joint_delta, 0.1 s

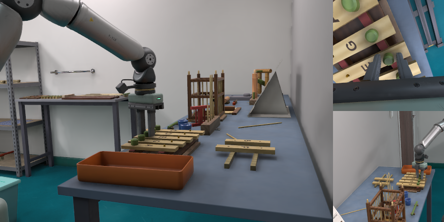R joints 57 26 22 96 -11 60 -10, 438 -341 879, 0 0 -100, 37 93 0, 30. Torso joints 370. Camera -424 -730 1072, 93 35 -14, 35 -94 -3

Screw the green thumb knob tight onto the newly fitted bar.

R499500499500501500504470
